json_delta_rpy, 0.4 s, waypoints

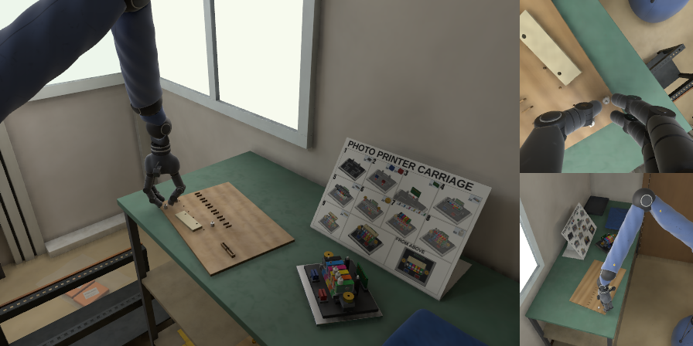R 453 -781 40, 2 4 -100, 50 86 4, 13, tips 0 -19 176, 15 17 178, -15 17 178. Base. Camera -692 -567 736, 79 -39 -47, -45 -89 -1

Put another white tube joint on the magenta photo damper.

{"arm": {"position": {"x": -0.4, "y": 0.5, "z": -9.0}, "rotation": {"roll": 0.0, "pitch": -0.1, "yaw": 0.2}, "thumb": {"thumb_x": 0.0, "thumb_y": -0.2, "thumb_z": 0.1}, "index": {"index_x": 0.0, "index_y": 0.3, "index_z": 0.1}, "middle": {"middle_x": 0.0, "middle_y": -0.3, "middle_z": 0.1}}}
